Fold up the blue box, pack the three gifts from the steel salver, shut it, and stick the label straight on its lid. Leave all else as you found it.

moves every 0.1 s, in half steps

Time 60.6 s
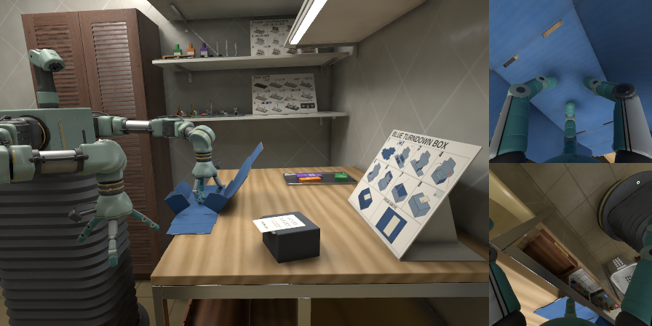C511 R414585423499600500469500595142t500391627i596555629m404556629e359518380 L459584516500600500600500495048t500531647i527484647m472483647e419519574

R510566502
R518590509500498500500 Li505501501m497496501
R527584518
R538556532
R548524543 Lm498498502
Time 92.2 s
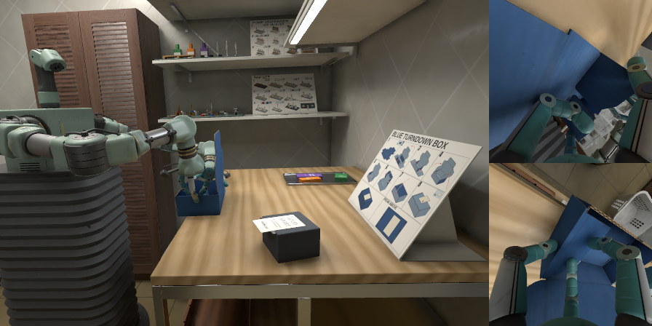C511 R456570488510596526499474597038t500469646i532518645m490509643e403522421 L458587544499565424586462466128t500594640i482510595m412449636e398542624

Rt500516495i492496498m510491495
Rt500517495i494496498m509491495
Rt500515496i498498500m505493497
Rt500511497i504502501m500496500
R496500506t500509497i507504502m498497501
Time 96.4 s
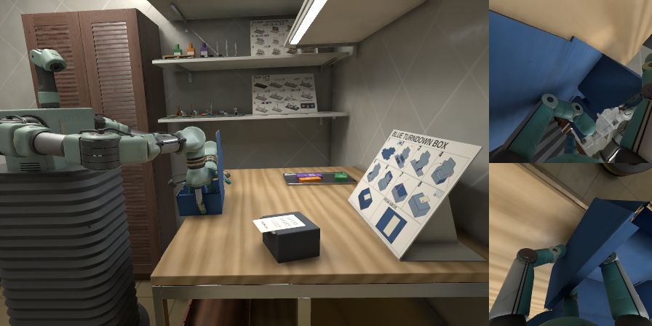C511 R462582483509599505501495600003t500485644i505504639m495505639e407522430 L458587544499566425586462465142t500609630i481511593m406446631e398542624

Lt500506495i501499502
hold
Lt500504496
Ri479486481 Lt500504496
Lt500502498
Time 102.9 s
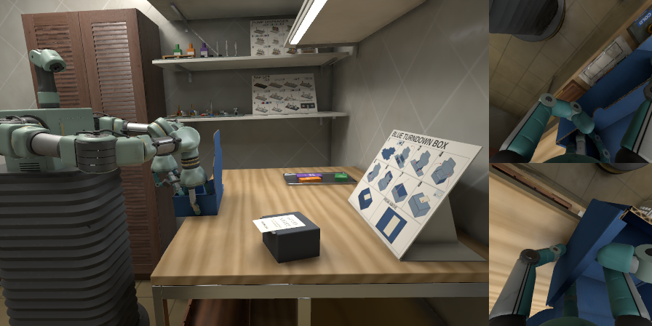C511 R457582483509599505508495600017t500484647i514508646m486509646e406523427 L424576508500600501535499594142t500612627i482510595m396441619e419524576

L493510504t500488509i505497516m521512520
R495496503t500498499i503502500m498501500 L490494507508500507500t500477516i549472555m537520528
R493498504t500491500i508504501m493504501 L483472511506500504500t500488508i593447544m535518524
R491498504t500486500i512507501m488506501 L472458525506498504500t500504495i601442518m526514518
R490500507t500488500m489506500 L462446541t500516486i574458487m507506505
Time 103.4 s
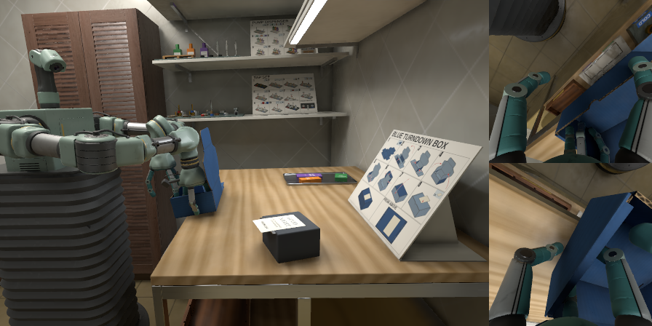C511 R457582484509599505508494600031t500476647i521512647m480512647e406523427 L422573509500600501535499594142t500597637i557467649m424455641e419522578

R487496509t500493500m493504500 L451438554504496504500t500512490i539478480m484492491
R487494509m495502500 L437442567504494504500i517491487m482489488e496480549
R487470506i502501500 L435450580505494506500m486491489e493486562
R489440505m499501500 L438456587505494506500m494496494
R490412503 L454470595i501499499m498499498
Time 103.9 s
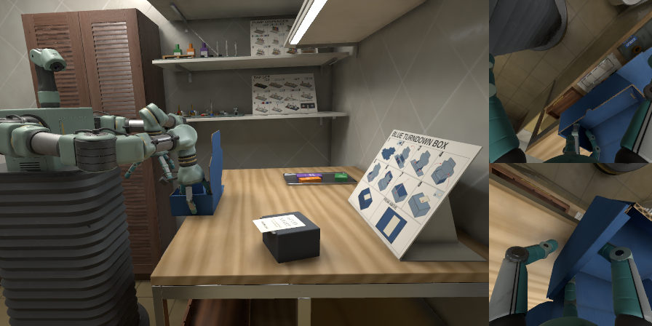C511 R455579485509599505508494600046t500469647i527516647m472516647e406521426 L411562522497600504532497595142t500609627i595446629m404444628e418517588

R491398504 L471480602502500504500
R496408527497498504500 L489492608
R500426558496498509500 L500502612497504499500
R505460591493496513500 L507508613
R511488606492494515500 L510510614496506497500
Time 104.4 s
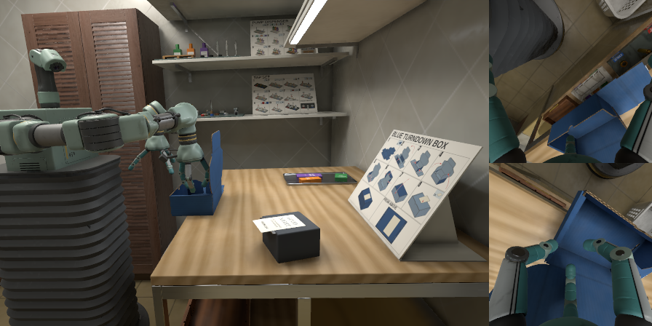C511 R454563492506600503507496600046t500469647i527516647m473516647e409509433 L409560543497600503532498595142t500609627i596445628m404444628e411516610

R508522588493496513500 L512508613
R504546554 L511508611499506498500
R500564518 L510508609499504498500
R498572501 L509508607498504496500
R498574496 L511508606498504496500
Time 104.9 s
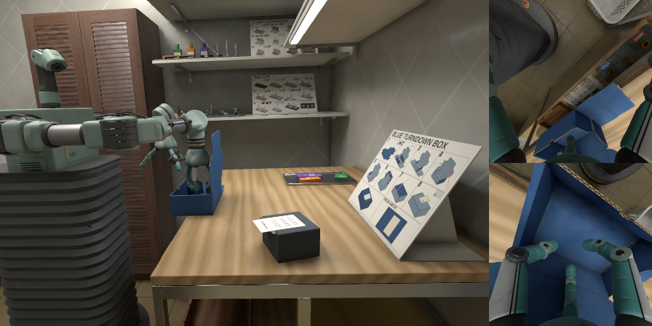C511 R456571503500600500505500600046t500469647i527516647m473516647e413513447 L411563566498600501536499593142t500609627i596445628m404444628e397516632

R496572497500500500500 L512508608498504496500
R497552499 L513516607499504498500
R497530499 L515528602499504498500
L520546593
L523560582
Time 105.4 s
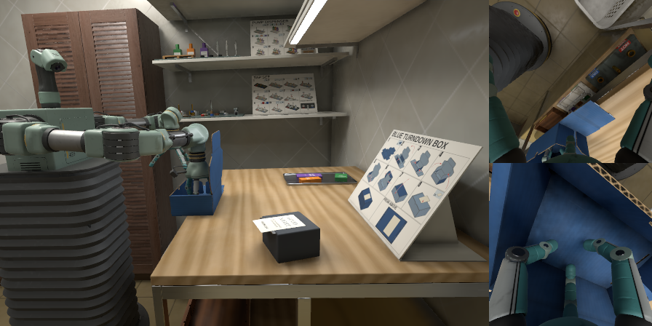C511 R455582503500600500505500600046t500469647i527516647m473516647e412520447 L415567588499600500538500592142t500609627i596445628m404444628e380516648

L526572574
L528574569
L521558550
L511532530
hold
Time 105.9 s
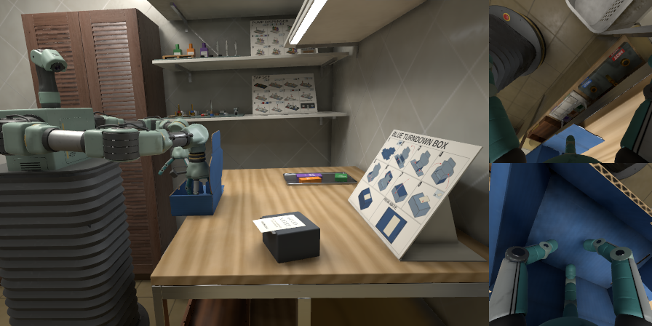C511 R456582503500600500505500600046t500469647i527516647m473516647e412520447 L420581601499600500539500592142t500609627i596445628m404444628e372521652

hold
hold
hold
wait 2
L499496494
hold
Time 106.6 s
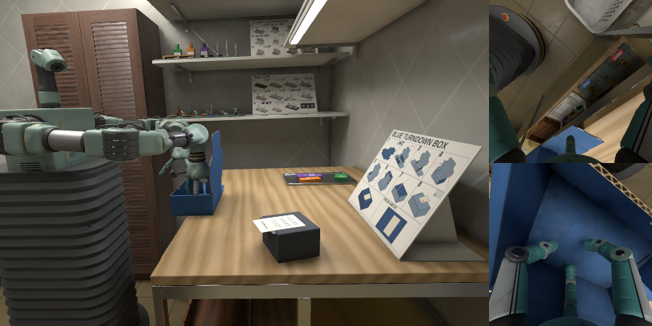C511 R456582503500600500505500600046t500469647i527516647m473516647e412520447 L420581601500600500538500592142t500609627i596445628m404444628e372521653

hold
hold
hold
R493504499 L496522500
R489510501 L494548501
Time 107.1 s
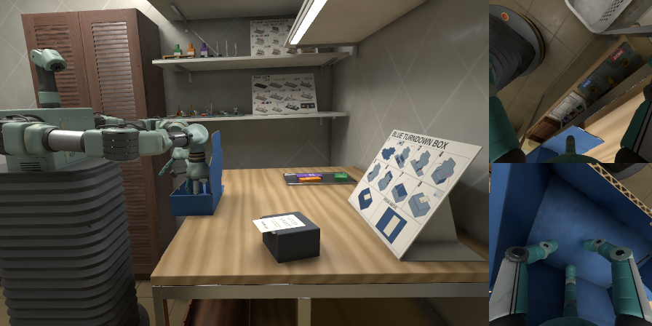C511 R455582503500600500505500600046t500469647i527516647m473516647e412520447 L420582601500600500539500592142t500609627i596445628m404444628e372521652

R486516503 L492570502
R484518504 L491576504
R484520504500498500500 L491576504499500498500
R485520501 L494572501
R487518500m501500500 L509552482
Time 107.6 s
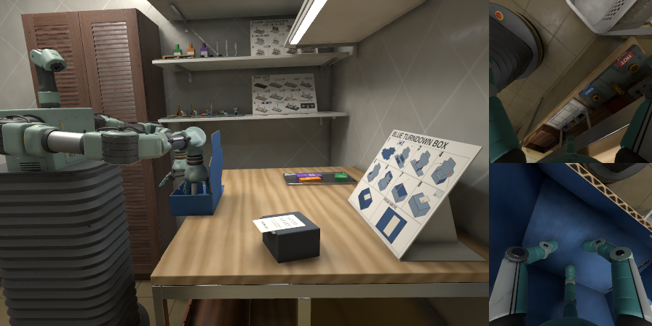C511 R453584504501600500505500600046t500469646i525515646m472515646e412522446 L419598602500600500538500592142t500609627i596445628m404444628e371528652

L529526463
Ri503501501 L542496450
L542476454
Ri504501501 L530454470
Ri505501502m503500501 L518436487
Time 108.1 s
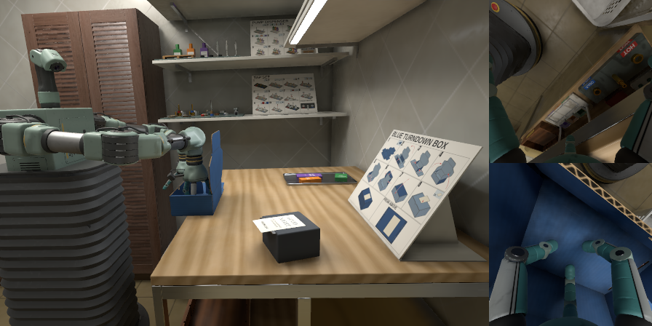C511 R453584504501600500505500600045t500469646i525515646m472515646e412522446 L426596594500600500538500592142t500609627i596445628m405444629e379530647

L512424496500502500500
Rt500499501i506502502m503501501 L515420499m500501500
Rm503501501 L521422496500504500500
Ri507502502 L525428496500506500500
Ri507503502 L520448495m499499499
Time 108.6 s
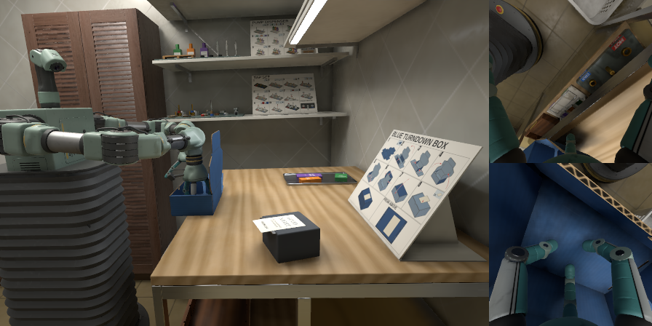C511 R453584504501600500505500600046t500469647i526515646m472515647e412522446 L429581594500600500541500591142t500609627i596445628m406446630e382523646

Rm504501500 L510470497m498499498
hold
Rm504502500 Lm498499498
L499496498m498498498
Ri506502502
L502492495t500495504i495503504m504502503
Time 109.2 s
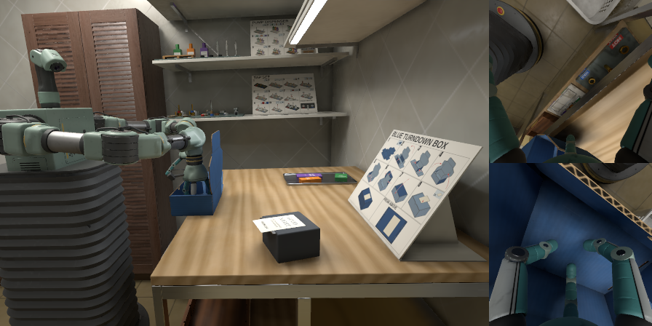C511 R453584504501600500504500600045t500469647i527516646m475516646e412522446 L430579594500600500541500591142t500609627i596445628m404445628e383522646

R492518497501500502500m500500501 L512470479497500499500t500488510i488507509m512507508
L521446458495498498500m511506508
Ri505502503m499500501 L529428436490494498500t500487509i490506507m510505507
R492518497 L529426425487492497500t500487509i492505506m510506508
Rm498500501 L529432414486488498500t500488508i489506509m510506508
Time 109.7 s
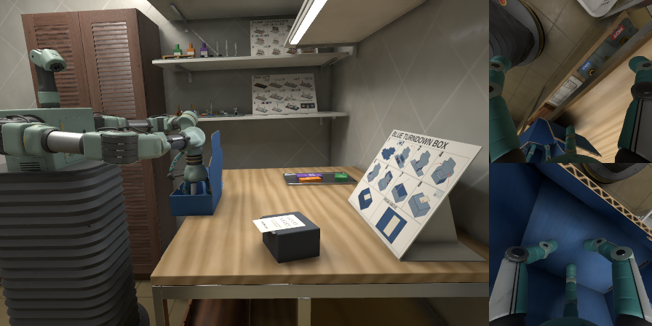C511 R453584504501600500504500600046t500468647i527515646m475516647e412522446 L434570586501600496539504592142t500593640i582453638m420454640e388519641

L529438405481486498500t500490506i490506507m510506506
L530448400479484499500t500491504i489506506m511506504
Ri506503502m498500500 L532460399476482501500t500493502i487507503m510505501
Rm497500500 L537474403474482502500t500494501m511506500
Rt500500499 L539484409471484501500t500495500i489506500m510505499
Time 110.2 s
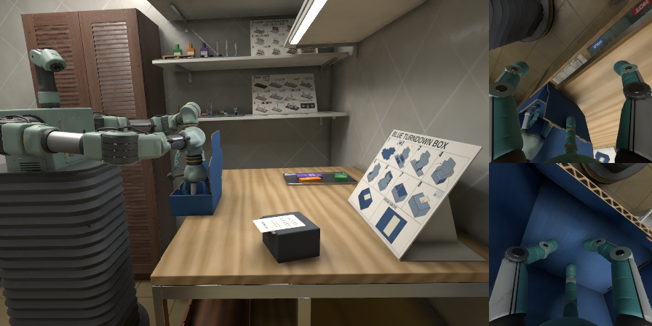C511 R453584504501600500504500600046t500469647i527515647m474516647e412522446 L441560566502598481529517594134t500579647i565462647m438465647e398519631

L537494421468484503500t500494500i490506500m510505500
L535500436462484504500t500490500i490506500m510505500
Rm498501501 L530508449454484507500t500490500i490506500m511505500
Rt500502500i499499500m502499500 L530510456450484507500t500491500i490506500m510505500
Rt500506499i492496498m508496498 L525512461450486507500t500492500i490506500m510505500
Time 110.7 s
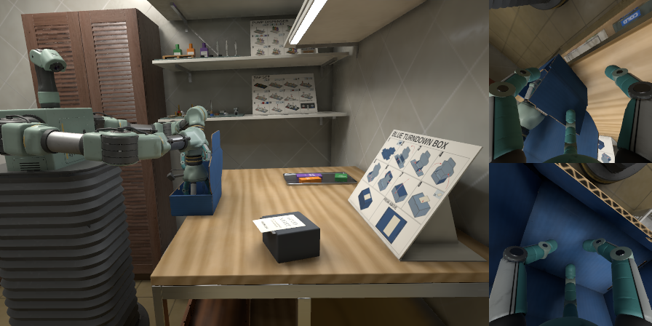C511 R453584504500600501504499600046t500468646i526515646m473515646e412522446 L448560552502590456517543588101t500565647i550471647m455474647e400529626

Rt500510497i487493495m513493495 L521510461453490505500t500491500i490506500m511506500
Rt500511497i486492495m514492495 L514508462462492504500t500490500i490506500m511506500
Rt500508499i494496498m506496498 L511506459470494502500t500490500i489505500m511506500
Rt500495503i511506504m489506504 L506506459477496503500t500490500i489505500m506503500e499534485
Rt500492504 L504508458480498501500t500491500i489505500m505503500
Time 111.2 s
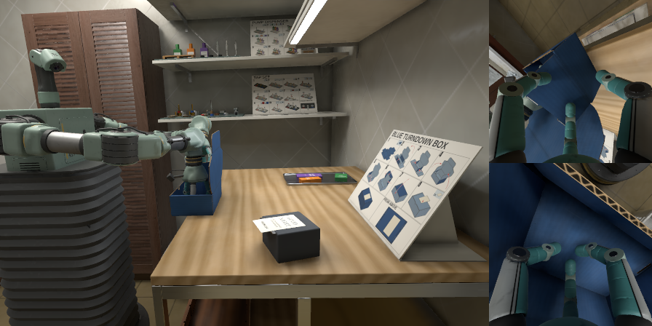C511 R453585503501600499505501600026t500475644i516509643m484509643e412522446 L452562544503575434511566575069t500551647i536481647m469483647e398541625

Rt500491504 L503508461487498502500t500489500i494502500m503502500
Rt500492503i508505502m493504502 L502508459t500488500i495501500
Rt500493503i507504502m494504502 L502510459506498499500t500488500i496500500
Rt500493502i506504502 L501512457515498499500t500496499i494501499m506503498
Rt500493503i506504503m495504503 L500514464523498497500t500487495i480509493m519511492
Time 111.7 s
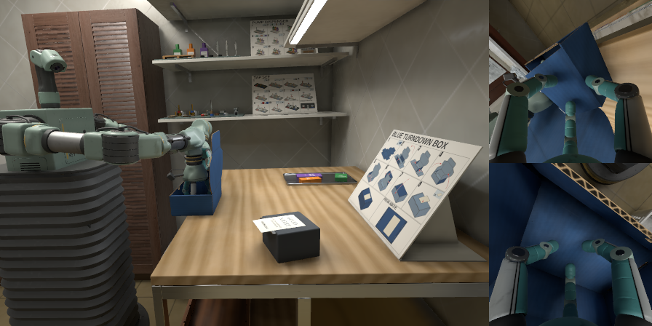C511 R453585505501600499504501600043t500470646i525514645m475514646e412522447 L452563537503573431510568573049t500535647i528486646m473485646e400543621

L498516470529496499500t500477491i469516485m530517484
Rt500492503i506504503m495504502 L498516479535496498500t500478492i474514487m526515486
Rm495504502 L496516479537498497500t500486496i491506497m510506496
Ri505505502 L497514481541498497500t500494499i502498505m500498504
Rt500497501 L496518484544498498500t500502502i507493507m495494507
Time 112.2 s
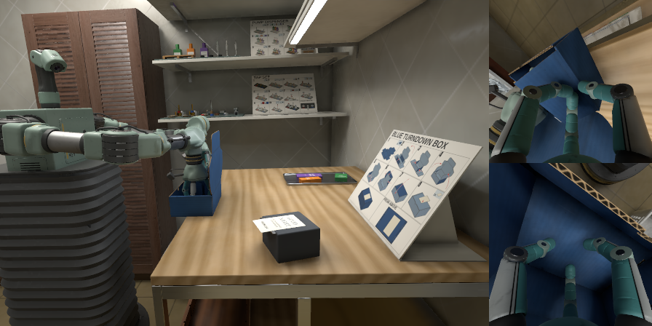C511 R453584504501600499504501600052t500464648i528515647m471516647e412522446 L452567534506586449508550586007t500521642i507499637m494500637e406536615

Rt500499500i503504501 L498522487546496497500t500506503i509493507m493493507
Rt500502499m499502500 L500524491542496499500
Rt500502499i501503501 L501522493531498500500
Rt500503499m500501500 L501514497t500500501i511493504m491494503
Rt500504499 Lt500493499i499501501m504503499
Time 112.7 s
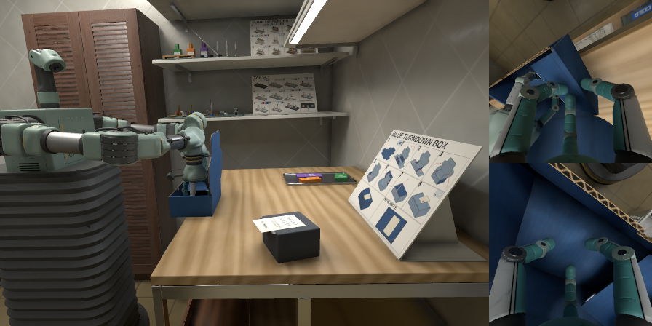C511 R452584504500600500505500600053t500464647i529517647m471518647e412522446 L453570533507596472507527596021t500527645i511492642m488492644e411528607

Rt500505500i500502501 Li497503500m506504498
Rt500505500i499501501m501499501 Lt500492498i495505500m508506498
Rt500505500 Lt500492497i494506498m507506497
Rt500505499m502499500 L499508498504500500500t500493498i496505499m505505498
Rt500506499i498500501 L500514491515498499500t500498499i505500501m496500500
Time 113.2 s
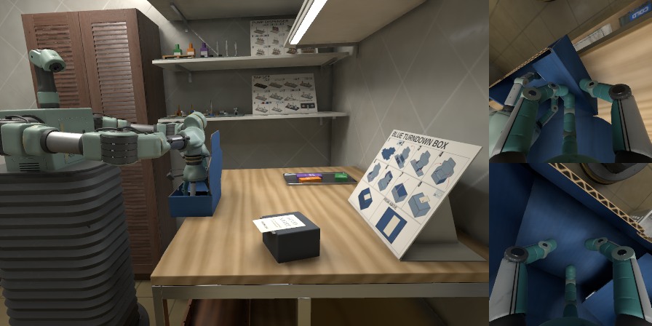C511 R452584504501600500504500600051t500468647i529517647m471517647e412522446 L453570533507596473507527596015t500525646i508492643m493493643e412527607

Rm503499500 L501522484521498498500t500505501i516494504m484493503
Ri497501501 L502528486524498499500t500508501i521491505m478490504
Ri497502501m504500500 L504534489522500500500t500508501i522491505m478490504
Rt500500499m505500500 L505534497518500500500t500505500i520493503m488494501
Rt500499500i496502501 L507532501513500500500i516496502m496498500
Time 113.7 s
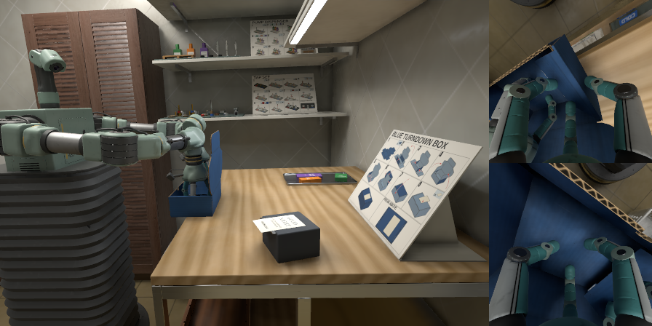C511 R452584504500600501504499600047t500472646i529516647m470516647e412522446 L453574531508599486507513599050t500534647i526482646m471484647e414525600

Rt500498500m506500500 L507530505511498499500t500500499i512499501
Rt500498501 L508528503511498499500t500499500m501500500
Ri495502501 L508526503i503503500
Rt500498501m505500500 L509524500508500498500t500499500i500503500
Ri495502500 L510522502i497504500
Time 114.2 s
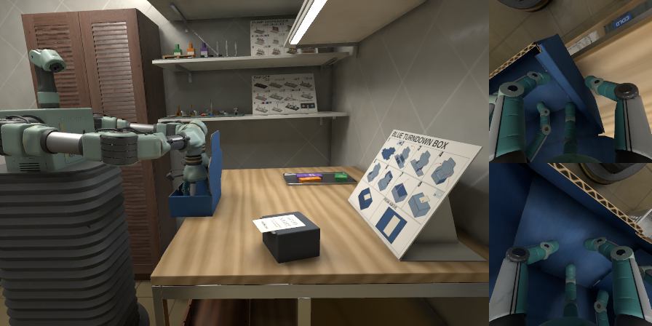C511 R452584504500600501504499600045t500470646i528516647m474516647e412522446 L455580531508599492506507600057t500534647i538480647m471483647e415526597

Rt500497500i495502500 L510518502i495504500
Ri495502500m502500500 L505512502i494504500
Ri495502500m501500500 Li493504500
Li493504500
Rt500498501m500500501 Li494504499
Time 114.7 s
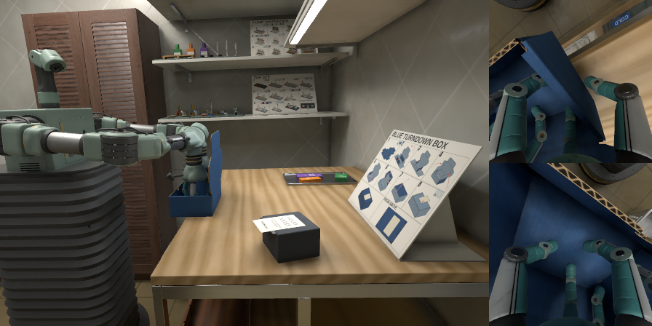C511 R452584505500600501504499600043t500469646i525517646m476515646e412522446 L456583532509599494506506600053t500533646i532482647m471483647e415527596

Ri498501501m499500501 Li494504499
Rt500497501i499501501 Lt500498500i494504499m502501500
Ri500500501m498500500 L504498504t500490500i488507499m509506500
Rt500497502m498501501 L510496511t500489500i488507499m510506500
Rm497501501 L513494518t500489500i488508499m510506500
Ri501500501 L515494521t500497499i495505498m505504498
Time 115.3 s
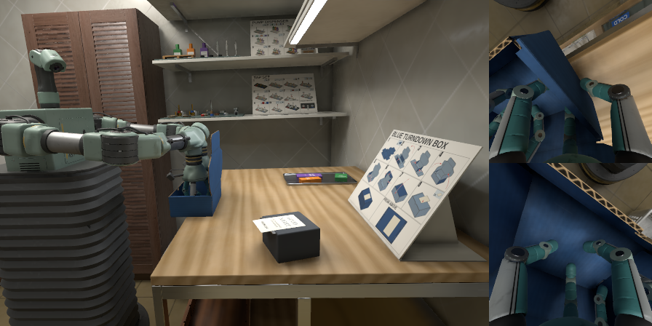C511 R452584504500600500504499600043t500470646i525517646m475515646e412522446 L457582533509599494506506600037t500525647i523484648m478485648e415527596

Ri502499501m496501501 L513494518t500486492i479516487m519514488
Lt500475485i465525472m531524474
Rt500495501i503498501m496500501 Lt500472482i462528467m535526469
Rm496500501 Lt500472483i476523479m526523477
Ri504498501m495500501 L503494505502500499500t500474484i479517482m523517481
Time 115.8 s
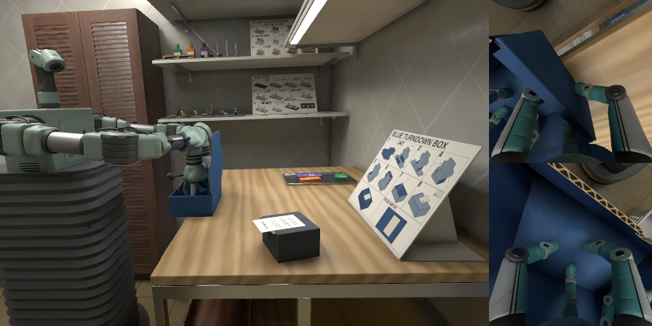C511 R453584505500600500504500600044t500469646i525516646m474515646e412522446 L459583535508599493506506600004t500515642i504495637m494495638e415527597

Ri504498502 Lt500476486i479515483
Rt500496502i504499502
Ri504500502m495501502 Lt500474484i477516480m524516479
Ri504500502 Lm525516479
Ri504501502 Lt500474484i478516481m524516480
Rt500495501i505501502m497501501 Lt500476485i479515483m522515482
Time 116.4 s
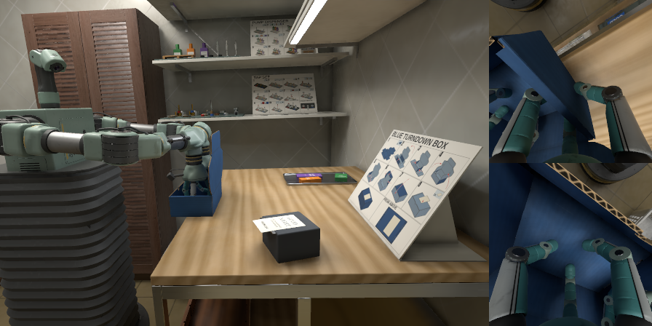C511 R453584505501600500504500600045t500469647i526514647m473515647e412522446 L459582535509599494506505600003t500514645i504495640m495495641e415526597

Ri505502502 Lt500478486i481514485m520514484
R495506494 Lt500486493i488509492m513509492
R496474491m497502501 Lt500498499i498502499m503502499
R496438488i506502502 Lt500499500i499500499m501500499
R499406489t500500501m499500500 Lm501501499
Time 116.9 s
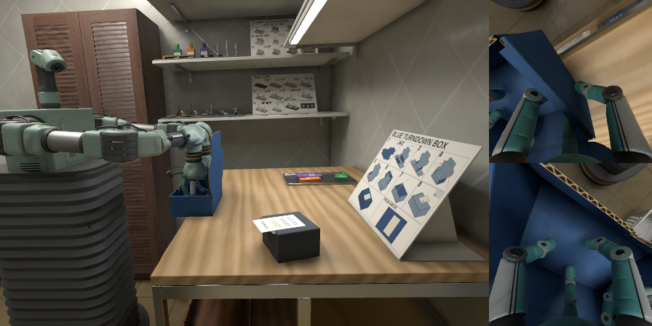C511 R453580503500600500504500600053t500465648i530516648m470517648e412520445 L460582535509599494506505600007t500516646i506494641m493493642e415526597

R493388490t500503499i498500499m502499499 Lt500498499
R483388488t500504499
R462398486 L500498500
R425424479500502500500i498500499 L509498500t500497499
R389450475m501500500 L520498499
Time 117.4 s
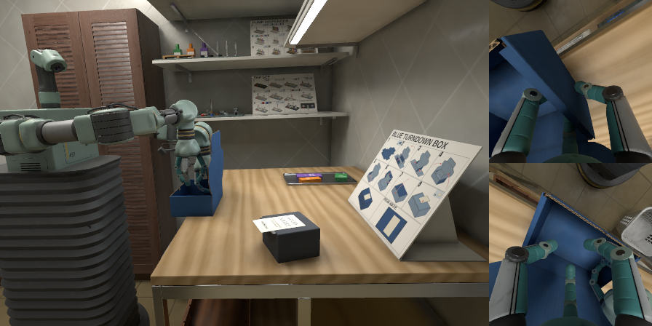C511 R446560501501600500505500600048t500469647i528516647m472516647e411507441 L460582535509599494506505600007t500516646i506493641m493493642e415526597

R367470471 L526498498
R375478473 L528498497500498500500t500496498
R415486482 L528498497
R456494493 L528498497
L529498499t500495498
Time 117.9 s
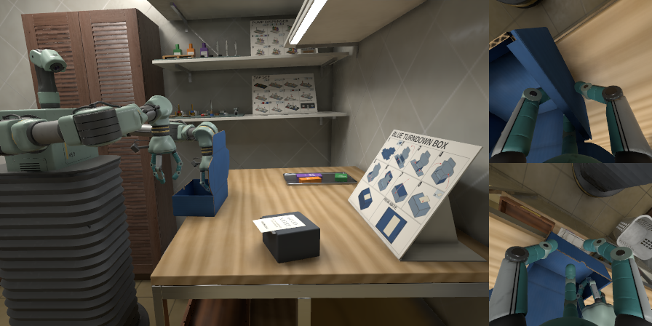C511 R427557497501600500505500600047t500469647i527516647m473516647e407506430 L466582535508599494505505600007t500515645i506493641m493493642e416525593

L524498499m502503499
L516498501m503504498
hold
hold
Lt500495497i498502498m502505497
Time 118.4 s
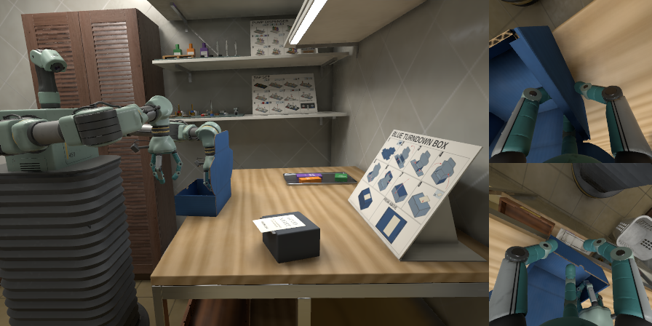C511 R427557497500600500505500600047t500469647i527516647m473516647e407506430 L469582535508599494505505600007t500515645i507493641m494492642e417525591

Li498502499
Lt500494497m503506497
Lm503506497
Lm503507497
L496498502
hold
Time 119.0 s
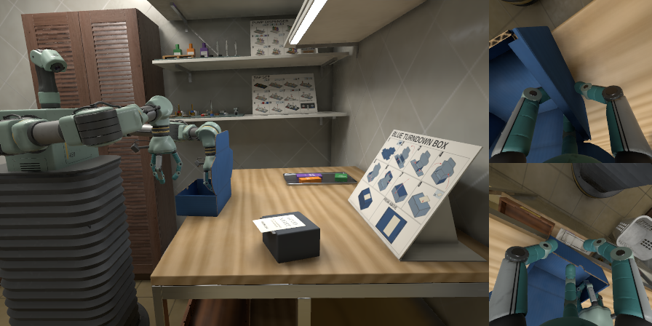C511 R427557497500600500505500600047t500469647i527516647m473516647e407506430 L469582535508599494505505600007t500515645i507494641m494493641e417525591

Lt500493497m504507496
Lm504508496
hold
Lt500493497
Rt500498500i502501500m498501500 Lm504509496
R498498505500498500500t500489500i509505500m491505500 Lm505509496
R496500511498496501500t500481500i516509500m484509500 Lt500492497
R496502518498494501500t500476500i522512500m479512500 Lm505509495
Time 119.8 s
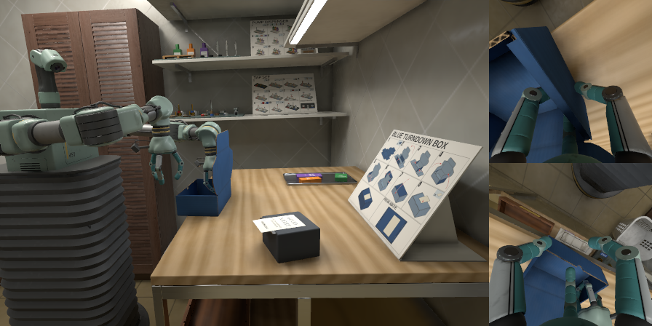C511 R427557497500600500504500600072t500455647i537522647m462522647e407506430 L469582535508599494505505600006t500515645i507494641m494494642e417525591

R495504521499494503500t500474500i524514500m476514500 Lt500492496
R496504522499494503500t500474500i525514500m475514500 Lm505510495
R496506520499494503500t500475499i524514498m476514498 Lt500491496
R496504520498494501500t500476495i524514493m476514493 Lm505510494
R496504520498494501500t500474488i523514487m477514487 Lt500491495
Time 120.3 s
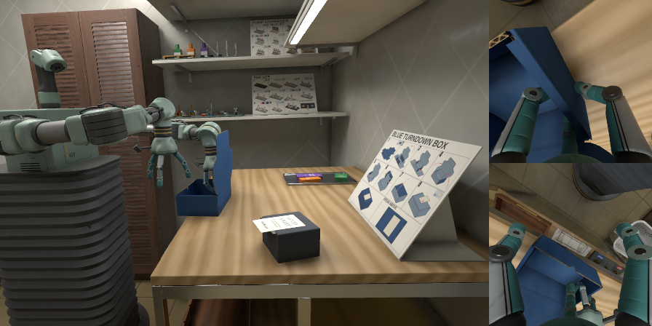C511 R426559502498600499500501600142t500415645i575543644m426543644e409506434 L469582535508599494505505600006t500515645i507494641m494494641e417525591

R496504520498494501500t500473482i524514483m475514483 Li498501498m505511494
R496504520t500480485 Lt500490495
R496504520499494503500t500488490
R495504521t500497496m497502497 Lm505511494
R496504520499494503500
